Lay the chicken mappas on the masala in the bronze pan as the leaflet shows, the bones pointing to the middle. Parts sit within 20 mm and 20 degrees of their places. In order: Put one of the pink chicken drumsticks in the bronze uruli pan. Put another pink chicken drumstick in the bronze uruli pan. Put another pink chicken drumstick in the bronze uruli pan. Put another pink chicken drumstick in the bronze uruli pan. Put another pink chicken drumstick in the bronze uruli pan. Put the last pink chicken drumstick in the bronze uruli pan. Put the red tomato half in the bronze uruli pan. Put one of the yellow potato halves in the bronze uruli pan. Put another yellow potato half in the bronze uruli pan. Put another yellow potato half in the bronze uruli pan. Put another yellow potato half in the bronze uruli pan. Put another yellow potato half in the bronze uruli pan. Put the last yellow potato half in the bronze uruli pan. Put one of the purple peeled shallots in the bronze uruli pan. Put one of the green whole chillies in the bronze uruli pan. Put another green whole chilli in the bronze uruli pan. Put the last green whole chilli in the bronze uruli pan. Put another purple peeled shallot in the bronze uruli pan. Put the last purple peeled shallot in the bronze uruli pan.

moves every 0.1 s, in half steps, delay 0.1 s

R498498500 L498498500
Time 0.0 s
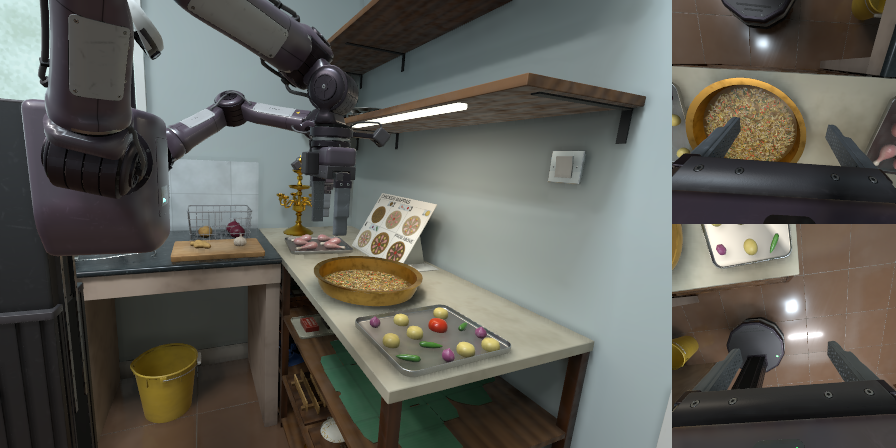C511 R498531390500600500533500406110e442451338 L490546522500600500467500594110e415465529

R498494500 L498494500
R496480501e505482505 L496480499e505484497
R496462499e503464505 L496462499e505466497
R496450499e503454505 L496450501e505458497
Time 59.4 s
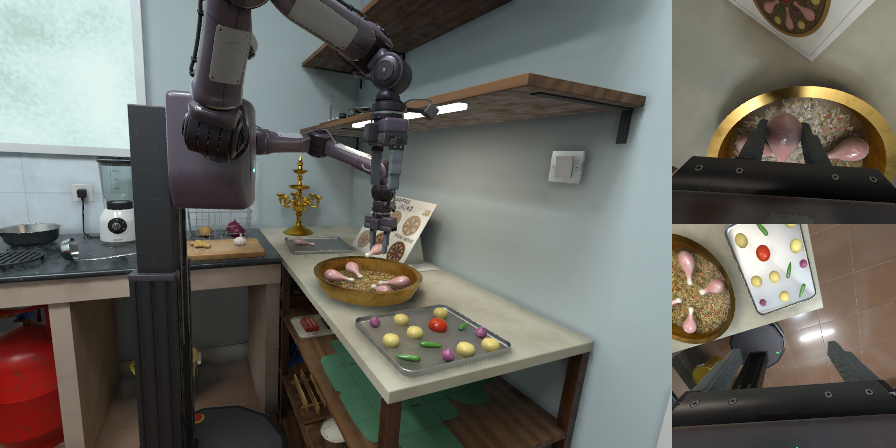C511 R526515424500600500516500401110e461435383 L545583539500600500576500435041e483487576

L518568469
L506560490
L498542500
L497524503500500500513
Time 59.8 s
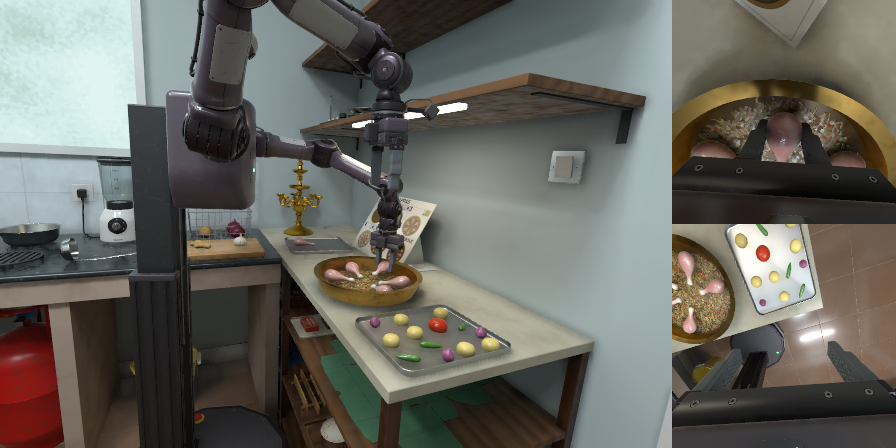C511 R526515424500600500516500401110e461435383 L549597533500600500579500438041e488496564

L496510501
hold
hold
hold
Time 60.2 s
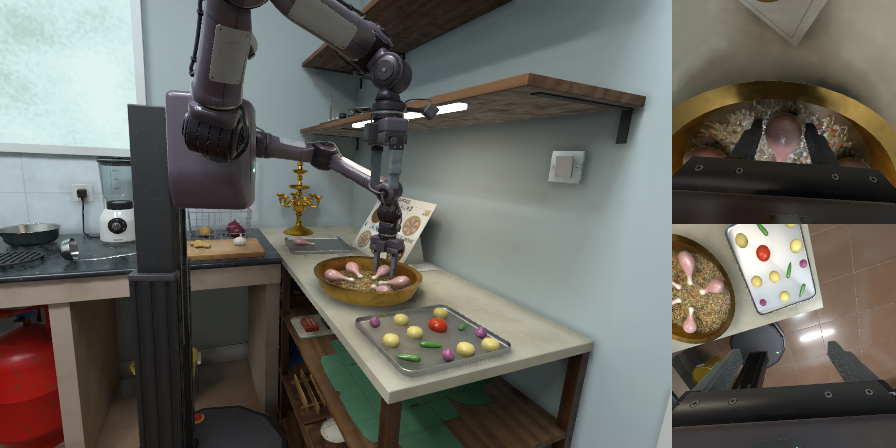C511 R526515424500600500516500401110e461435383 L549599533500600500579500438054e488498563

hold
L497498503
hold
L497498503
L495498505
hold
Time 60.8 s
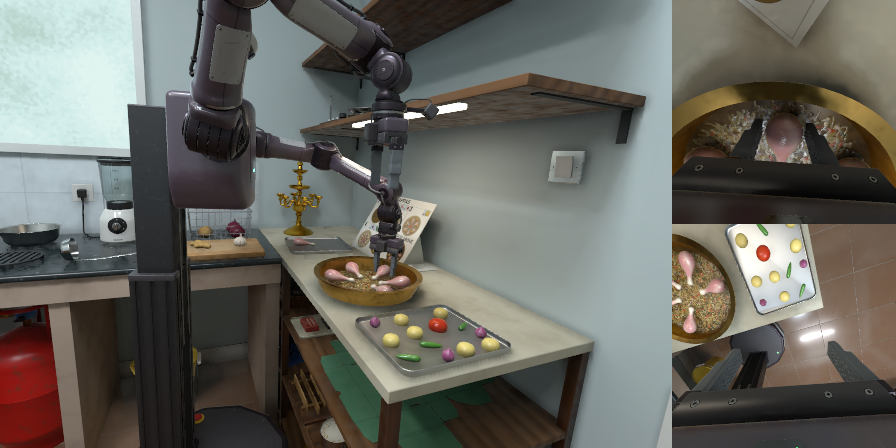C511 R526515424500600500516500401110e461435383 L549599533500600500579500438054e488498563

hold
L496496501
L496478501
L497456503
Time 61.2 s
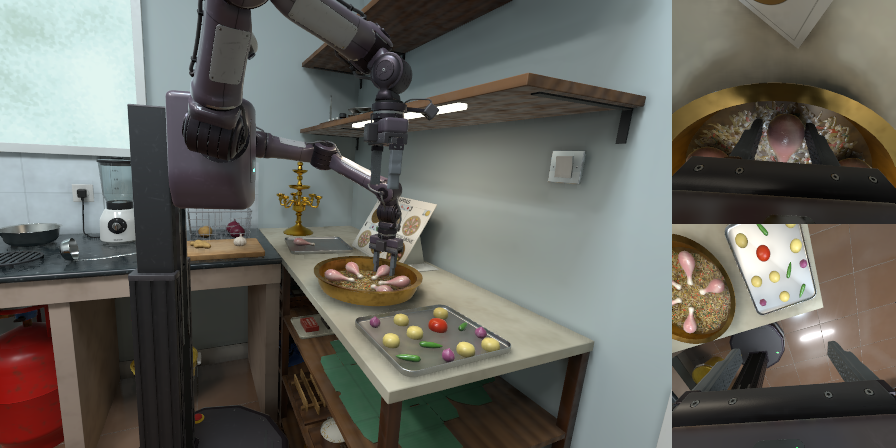C511 R526515424500600500516500401110e461435383 L548599533500600500579500438054e488498564

L497434503
L492422508500502500500
L469436534500508500500e480458546
L446460561500514500506e461466574
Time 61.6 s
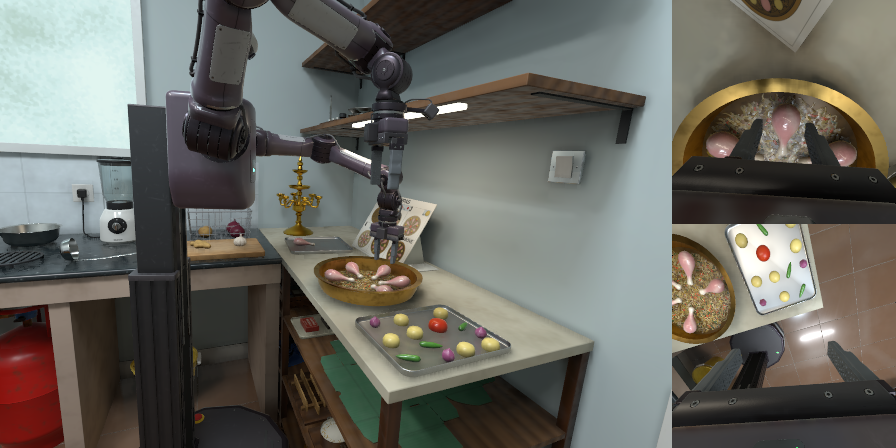C511 R526515424500600500516500401110e461435383 L548586534500600500578500438054e487491568

L436482578500516500500e452478578
L431496583498518500500
L431500583498518500500
L430498581500518502500
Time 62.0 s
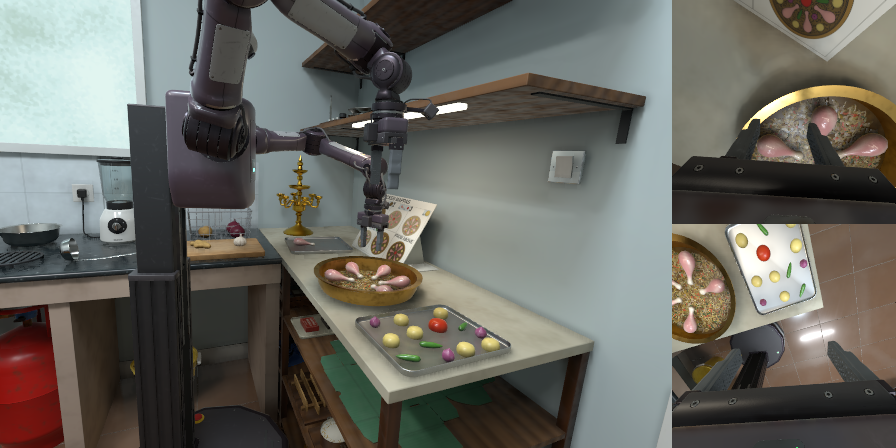C511 R525515425500600500516500401110e462435383 L535581549501600500570500429060e476485586

L430498581500518502500
L430500581500518500500
L432498581500518500500
L430500581500518500500
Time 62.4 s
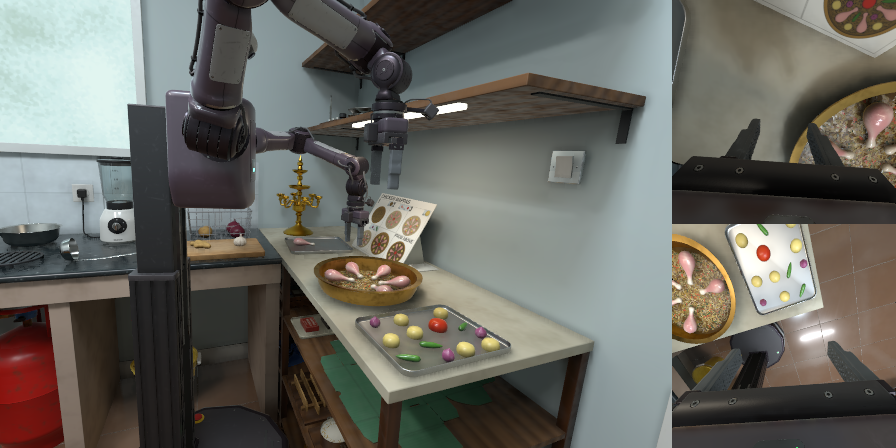C511 R526515425500600500516500401110e462435383 L520581567500600500560499420060e459484600

L432498579500520500500e424496536
L432500579502520502500
L432498579502518502500
L430498579500518500500
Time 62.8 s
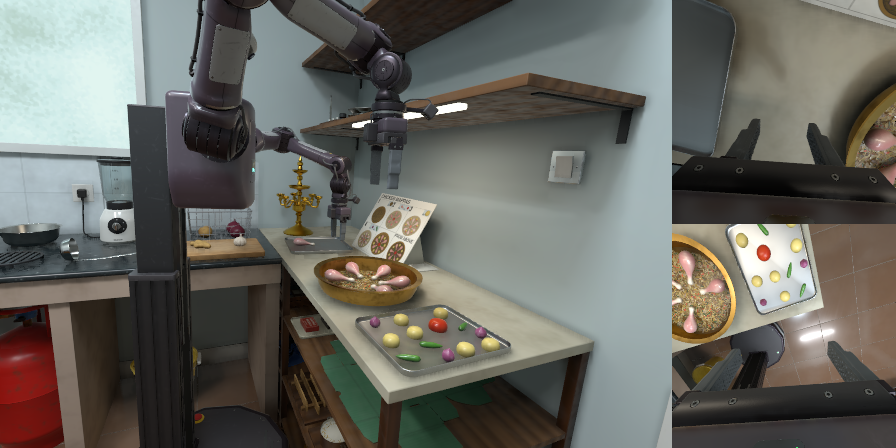C511 R525515425500600500516500401110e462435383 L505581585500600500547500412060e440484609

L432498581500518500500
L430500581500518500500
L432498579500518500500
L432498579500518502500
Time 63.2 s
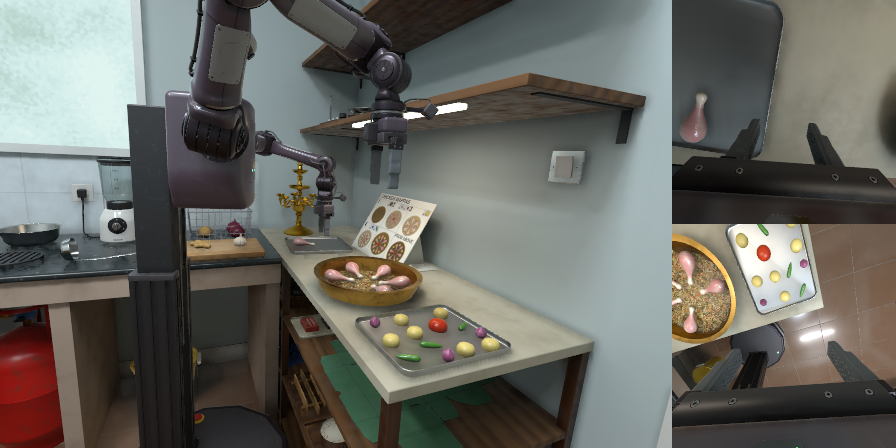C511 R525515425500600500516500401110e462435383 L490581603500600500535500406060e420489613

L434498579500518502500
L434498579502518500500
L432498579502520500500
L433502577500520500500e457506491
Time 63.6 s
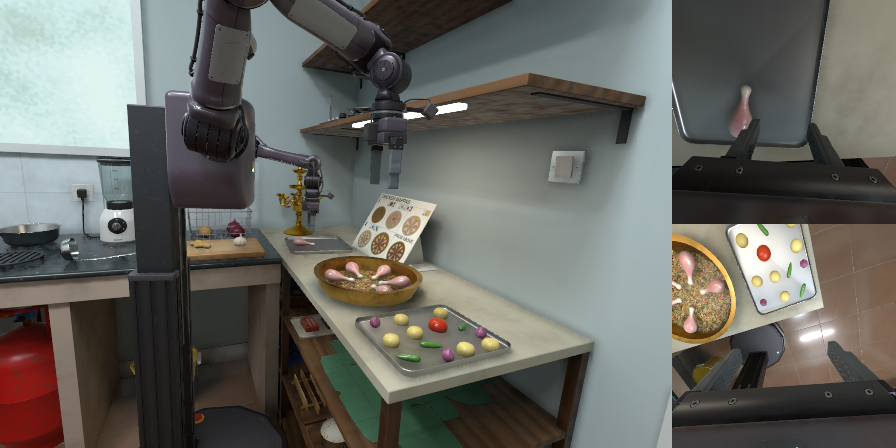C511 R525515425500600500516500401110e462435383 L475581621500600500522500402060e405494612

L445518564500516500500e476498495
L460532548502510500500
L477538526502506502500
L491534506
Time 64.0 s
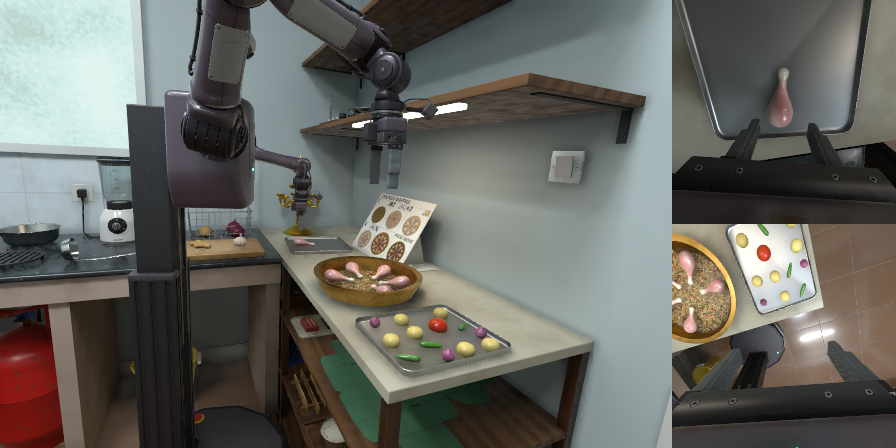C511 R525515425500600500516500401110e462435383 L464584634500600499511499401060e397495610

L498518498
L497504497
hold
hold
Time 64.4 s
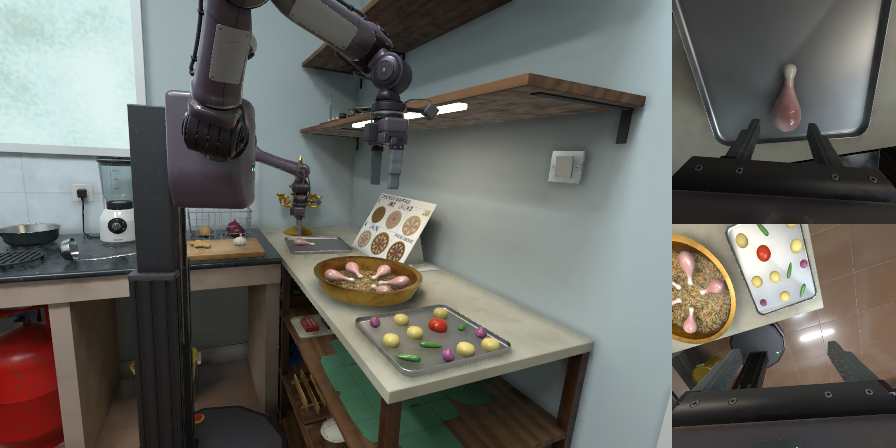C511 R526515425500600500516500401110e462435383 L462590636499600500509500400060e398494610

hold
hold
L501498496
L503498493
hold
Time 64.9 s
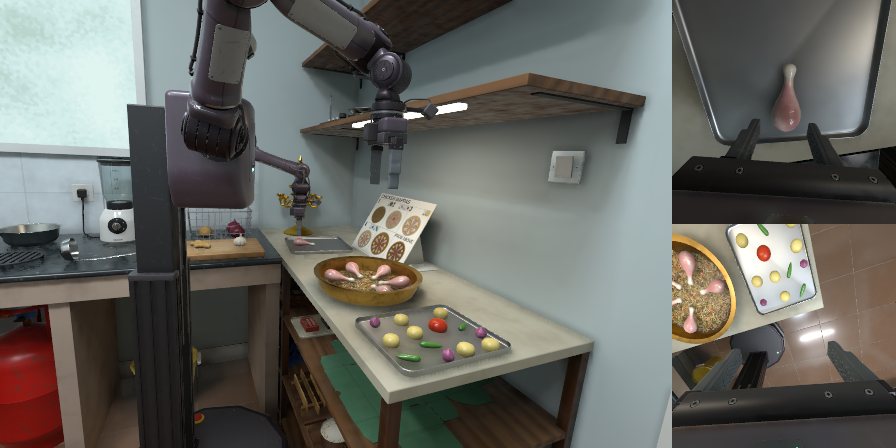C511 R525515425500600500516500401110e462435383 L462590636500600500509500400060e399494610

hold
L498500498
L500518498500498498500
L501536496
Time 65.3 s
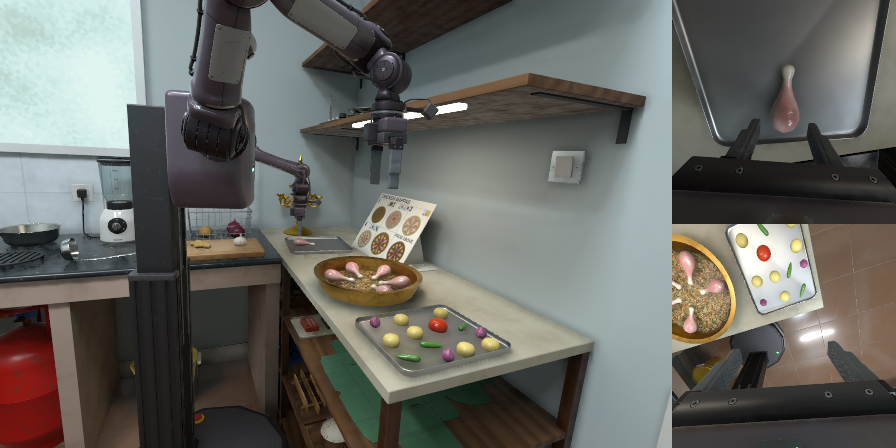C511 R525515425500600500516500401110e462435383 L463590636500600500509500400060e399494610

L499544496500498500500
L498542498500498500497
L498532498
L498520498
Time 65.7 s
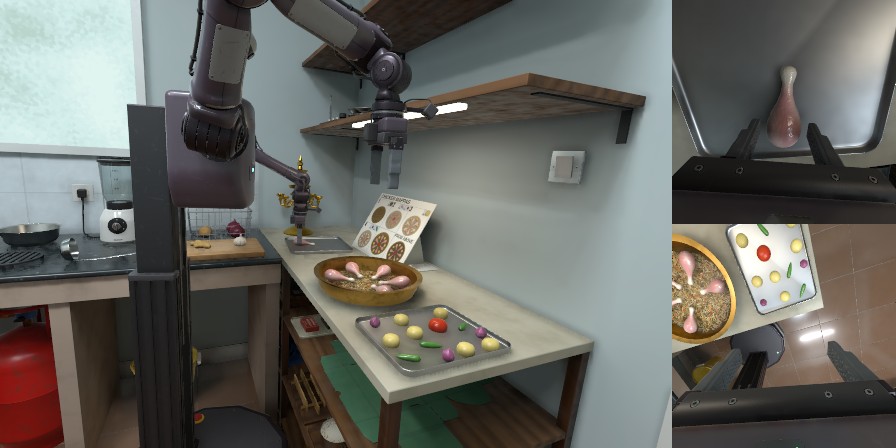C511 R526515425500600500516500401110e462435383 L463600636500600499511499401060e403494611

L500508498
hold
L497498497500500500497
hold
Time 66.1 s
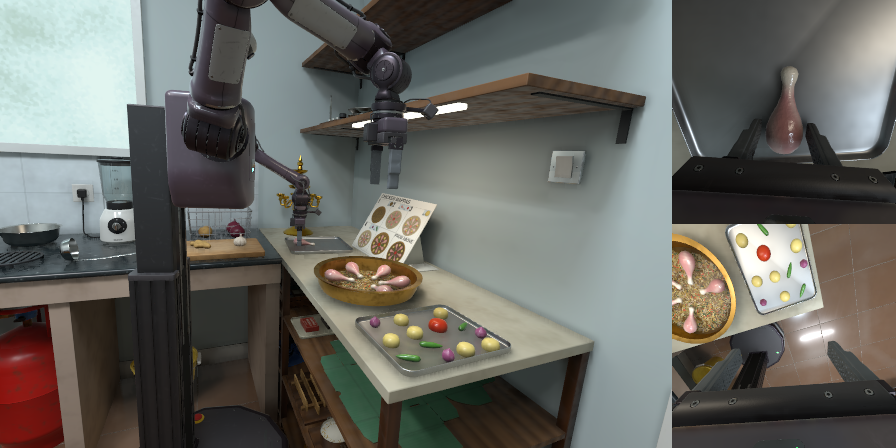C511 R525515425500600500516500401110e462435383 L463602636500600500511500401054e404494611

L498498498502500500497
hold
L500496498500500500497
hold
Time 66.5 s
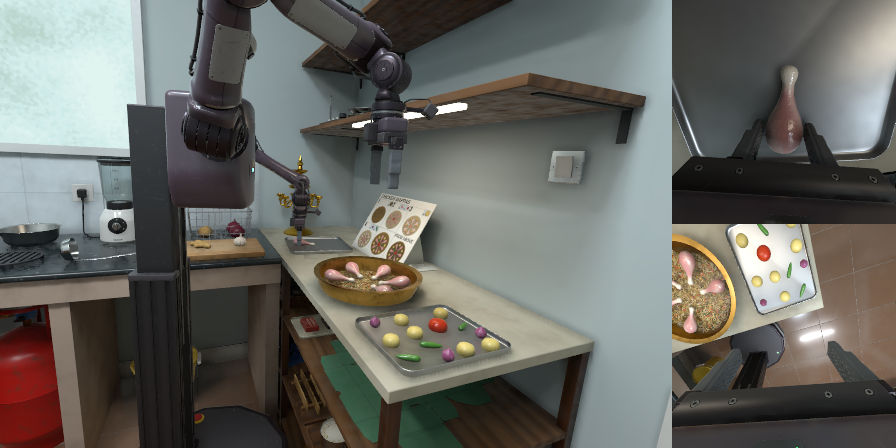C511 R525515425500600500516500401110e462435383 L463602636500600500511500401048e404494611

L500498498500500500497
hold
L498498498500500500497
hold
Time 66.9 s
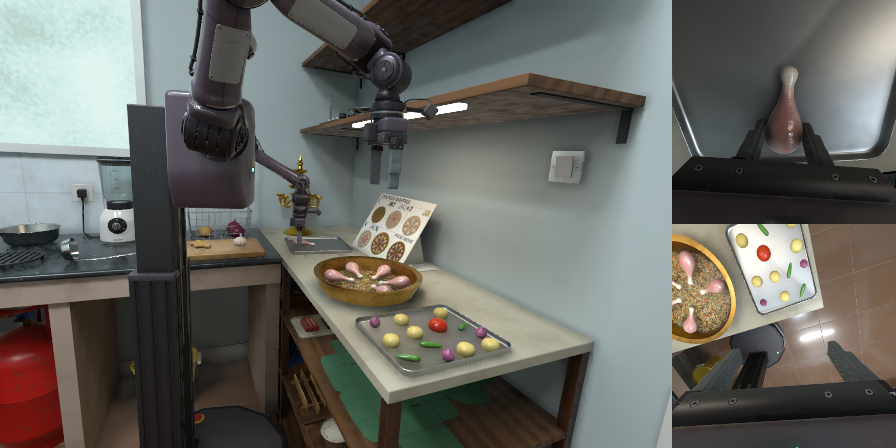C511 R525515425500600500516500401110e462435383 L463602636500600500511500401042e404494611

L498498498500500500497
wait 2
L500496498
L500484498
L500468498
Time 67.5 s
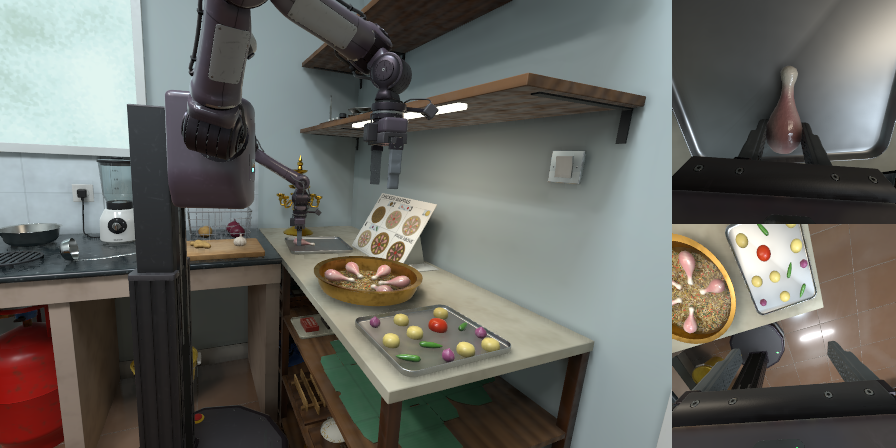C511 R525515425500600500516500401110e462435383 L463602636500600500511500401041e404494611

L497454497
L497448497
L497464497
L500486498
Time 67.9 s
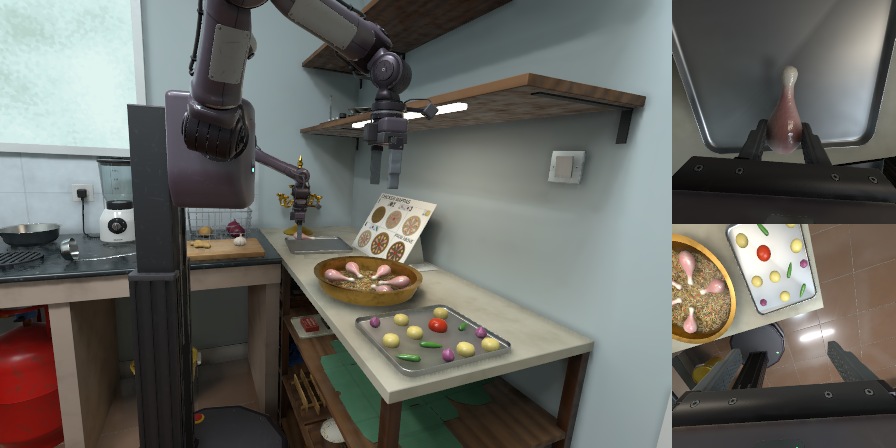C511 R525515425500600500516500401110e462435383 L463594635500600500511500401041e400494611

hold
hold
hold
hold
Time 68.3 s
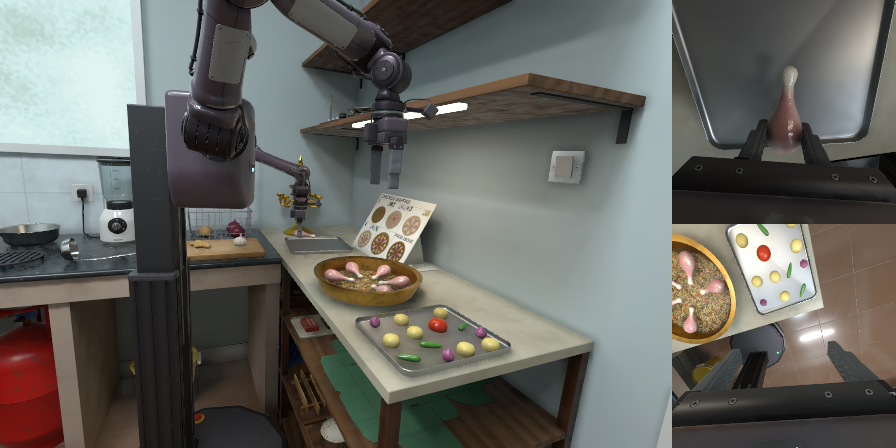C511 R526515425500600500516500401110e462435383 L463592636500600500511500401041e400494610

hold
hold
L498498498
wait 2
L499478488
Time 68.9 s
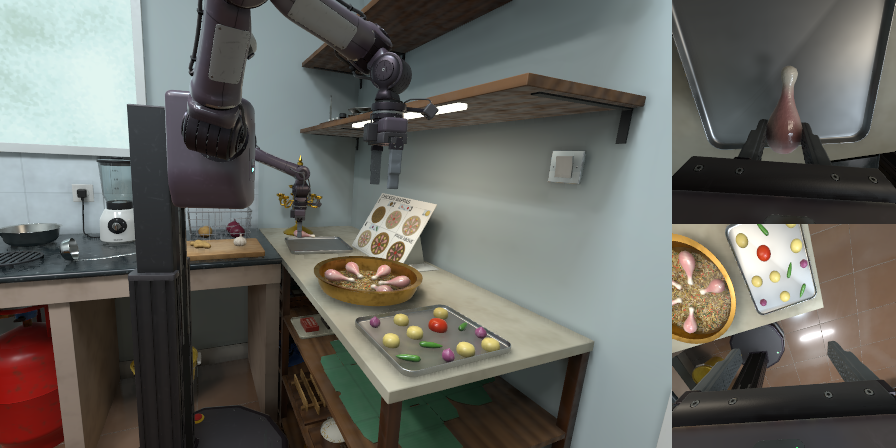C511 R525515425500600500516500401110e462435383 L463592636500600500511500401041e400494610

L504460474
L515456449502494500500
L522464425500488500500
L529476409500484500500
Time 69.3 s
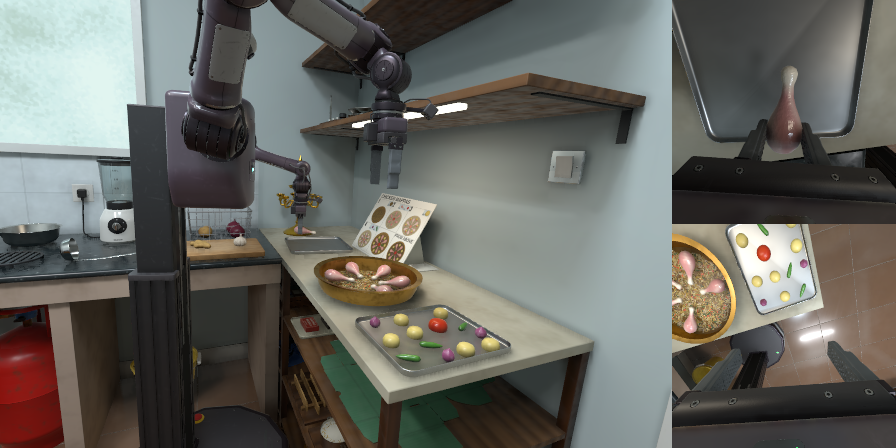C511 R525515425500600500516500401110e462435383 L464586630500600500513500401041e397494610

L532488398500484500500
L534496394500484500500
L534498394500484500500
L534498394500482500500
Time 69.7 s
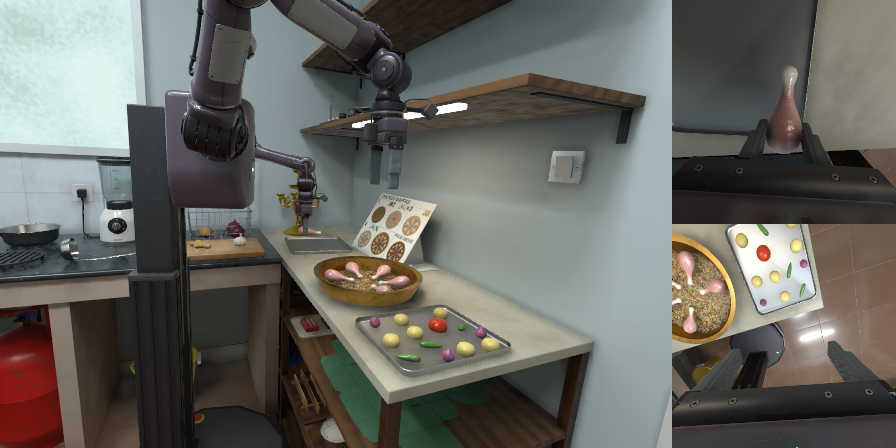C511 R526515425500600500516500401110e462435383 L472583609500600501524501403041e401493611

L534498396498482500500
L532498394498484498500
Re502500502 L532498394500484498500e586486501
L532498394500484500500
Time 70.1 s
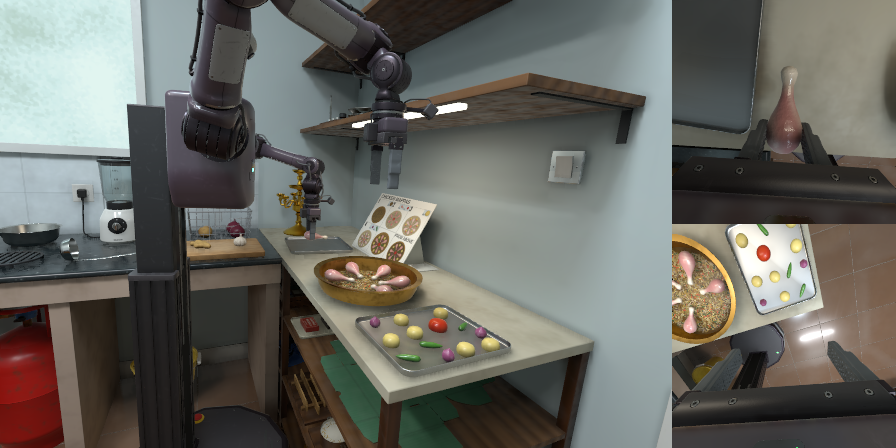C511 R526515425500600500516500401110e462435383 L480583586500600500536500407041e415492613

L536496397500482500500
L532500394498482500500
L532498394500484500500
L532498394500484500500e610492459
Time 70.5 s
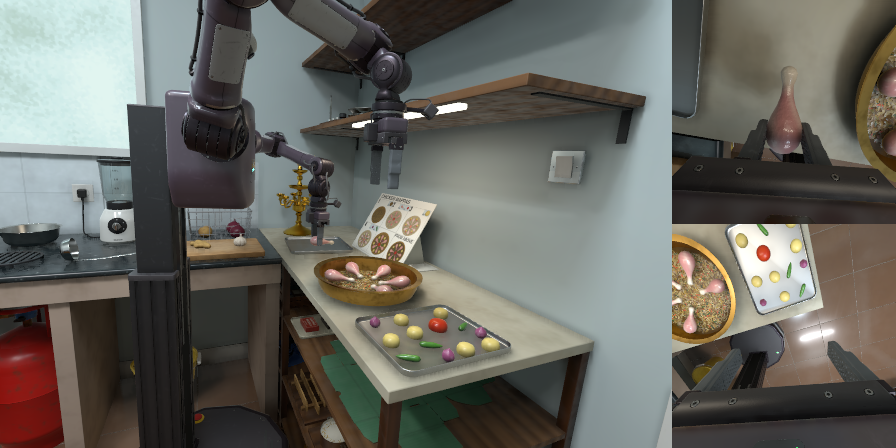C511 R526515425500600500516500401110e462435383 L487583563500600500548500412041e437489610

L534498396500484498500e607496447
L534498396500482498500e599502441
L532498394498482500500e595500431
L532498396498484500500e591486420
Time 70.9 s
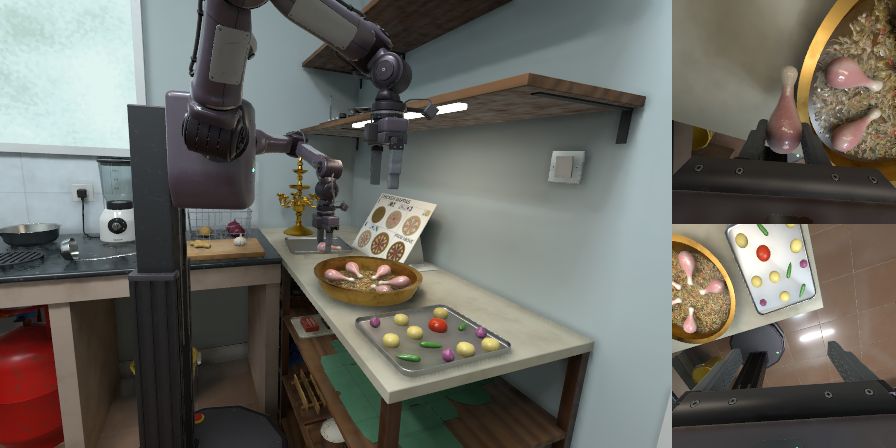C511 R526515425500600500516500401110e462436383 L495583540500600501558500419041e461488599

L534498396500484498500e583488414
L534498398500484498500e572500410
L532498396500484500500e563506408
L532500396500484500500e557492397
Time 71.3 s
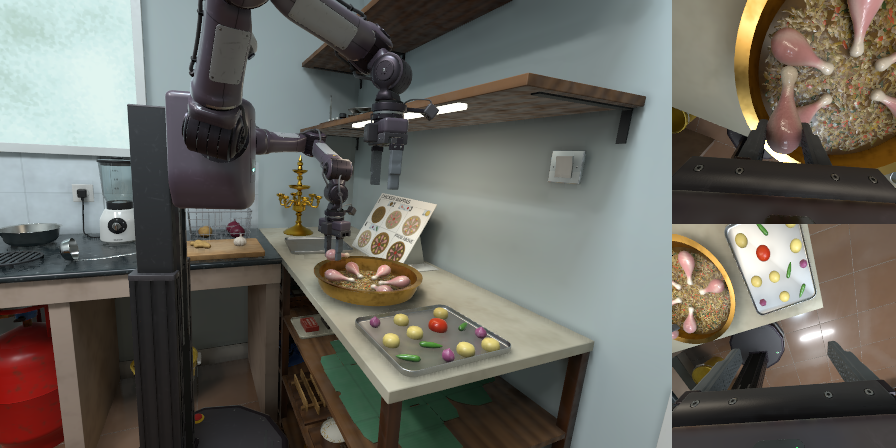C511 R526515424500600500516500401110e462435383 L503583517500600500568500427041e479487581

L531506399500484500500e547494399
L531522409500484498500e535518408
Re505498505 L525544421500486498500e524536417
Re507494505 L514556452e513540442
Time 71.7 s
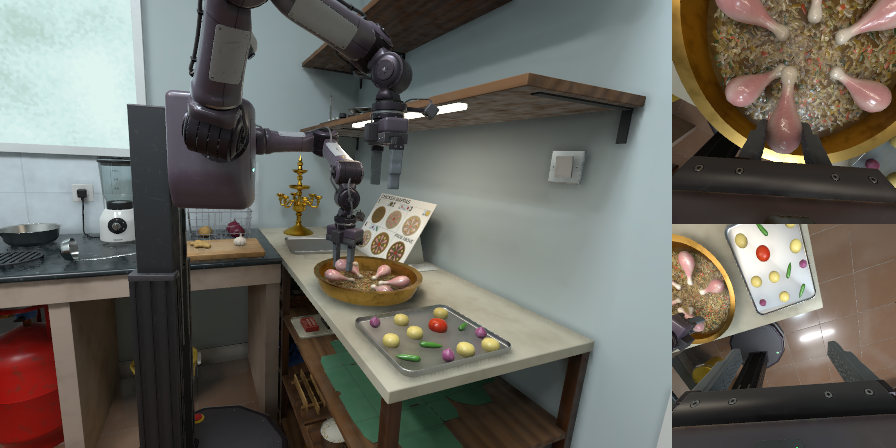C511 R526515424500600500516500401110e461436383 L511586495500600501577501436041e490488559

L506556480498498498500e506536470
L500546498e501534487
L498526502500500498513e499524496
L498510500e498516500
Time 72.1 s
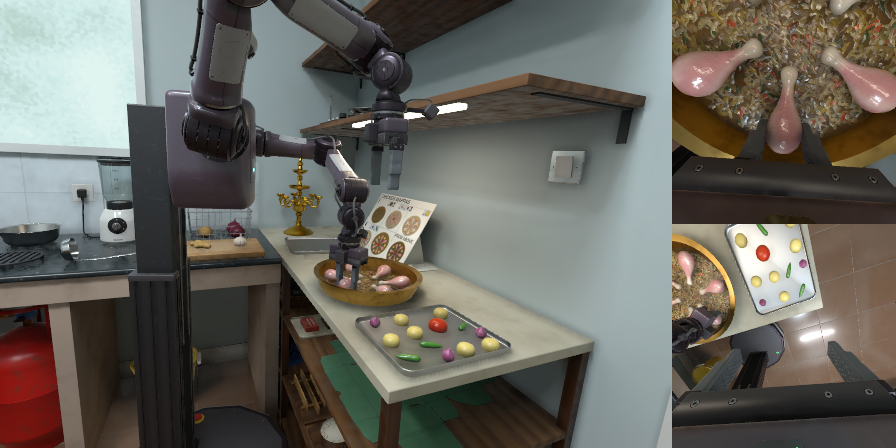C511 R526515424500600500516500401110e462435383 L513598488500600500579500439041e492496551

Le500508498
L498498502500500500500
hold
hold
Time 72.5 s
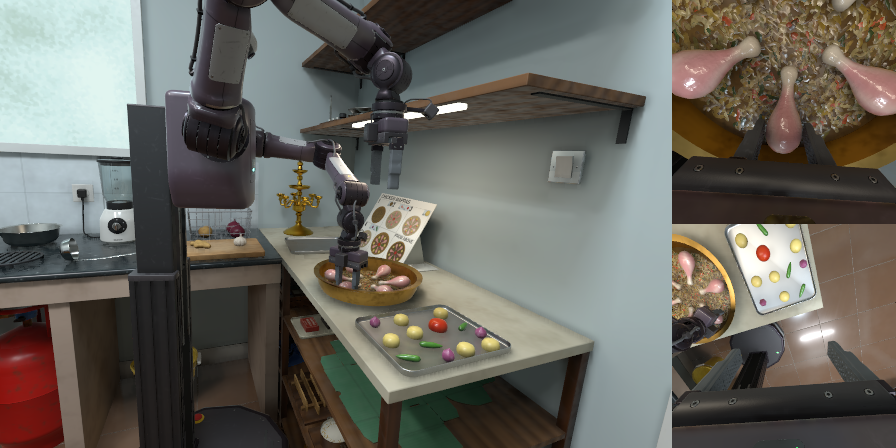C511 R526515424500600500516500401110e461435383 L513599488500600500579500439054e492498551

hold
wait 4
L497498505
hold
hold
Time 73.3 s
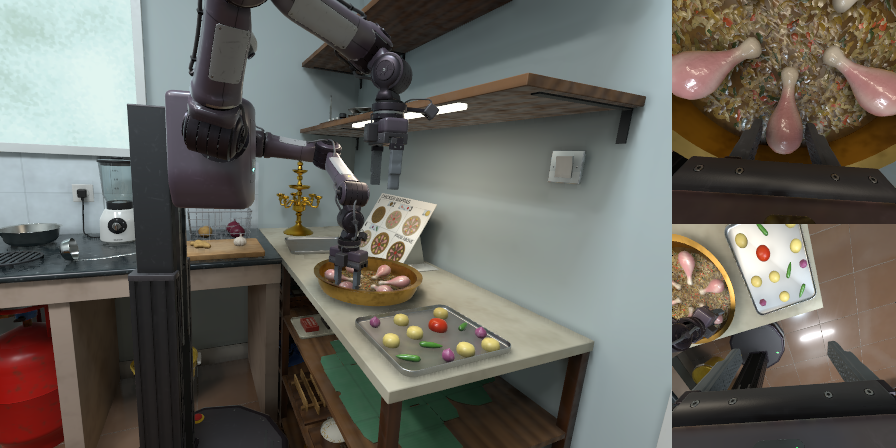C511 R526515424500600500516500401110e461435383 L513599488500600500579500439054e492497551

L498500502
hold
L498496500
L498480500
L498460502
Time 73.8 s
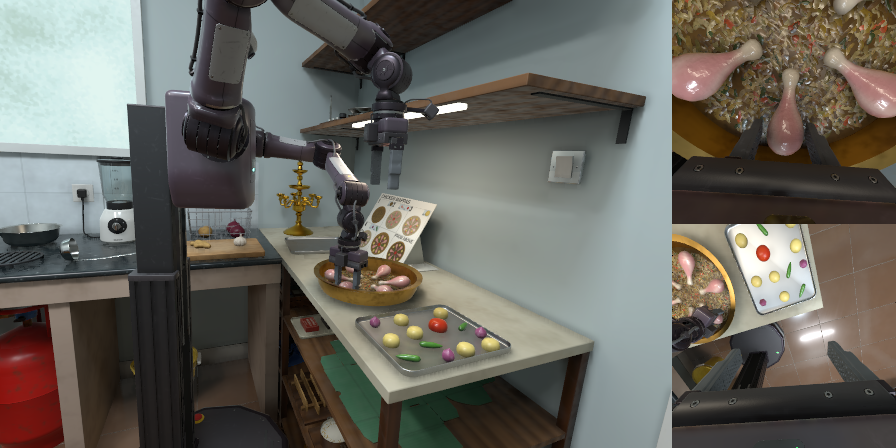C511 R526515424500600500516500401110e461435383 L513599488500600500579500439054e492497551

L500438508
L501420514e498436517
L509424539500492500500e491430533
L519440567500482500509e483446551
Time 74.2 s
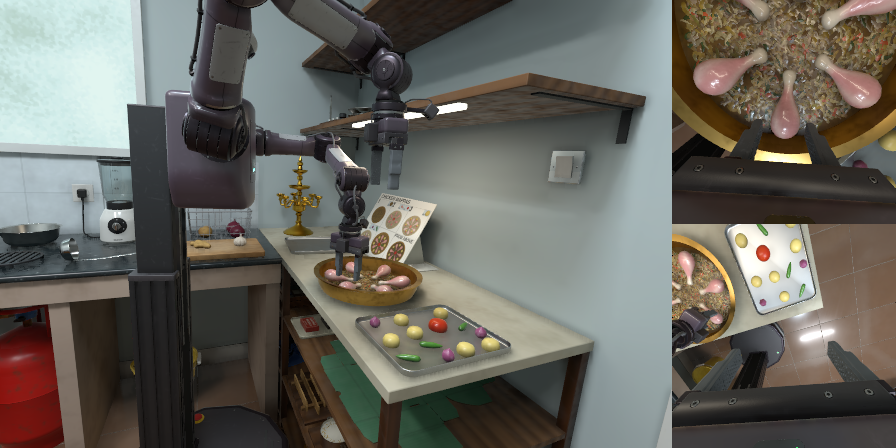C511 R526515424500600500516500401110e461435383 L514586490500600500579500439054e491489554

L524466589500478502500e477466563
L528486598500476500500e474484565
L531494600500476500500e473494561
L529498600500476500500
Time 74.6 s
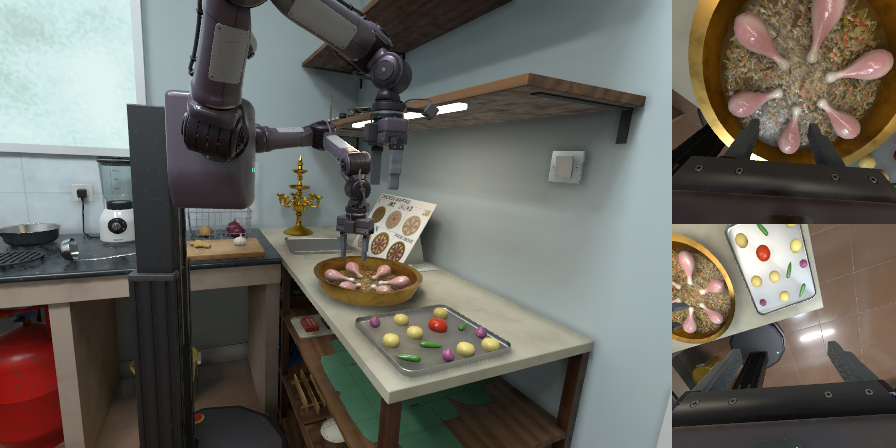C511 R526515424500600500516500401110e462435383 L519578507500600500588500452063e486480567

L529500600500476500500
L529500600500476500500
L527504594500476500500
L525508583500478500500
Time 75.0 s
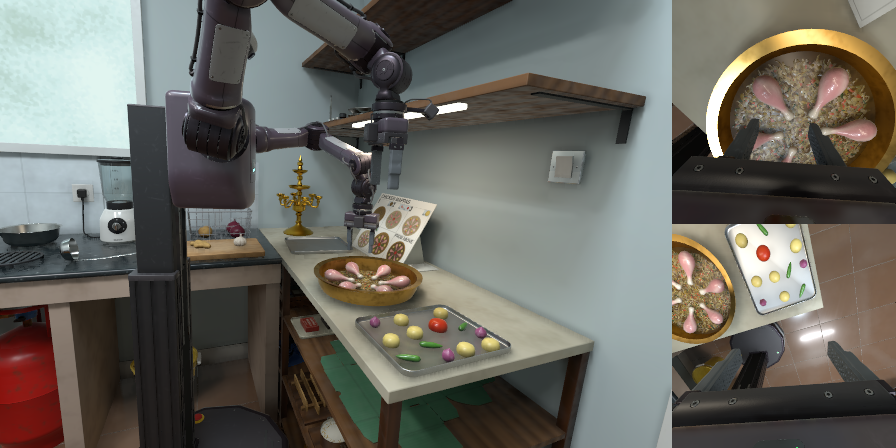C511 R526515424500600500516500401110e461435383 L526578529500600500595500469063e479481580

L519510565502484500500
L513508546502490500500e495502507
L505504523e500498500
hold
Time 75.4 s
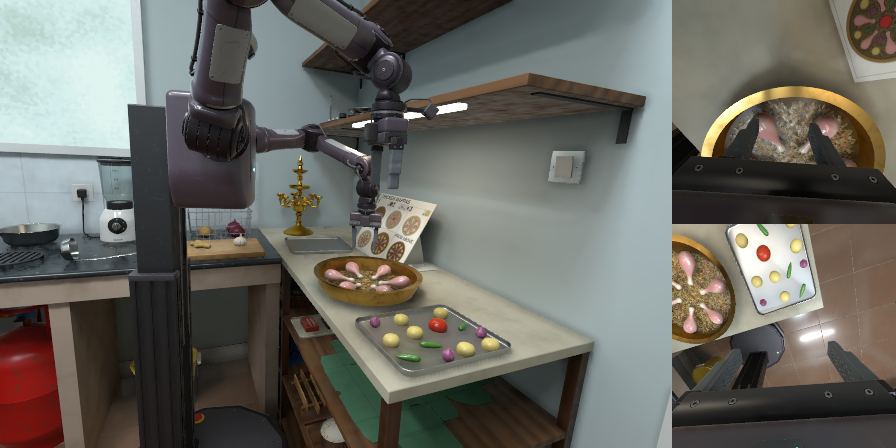C511 R526515425500600500516500401110e462435383 L530580543500600500598500480063e476482585

L498500500
hold
hold
B501496500
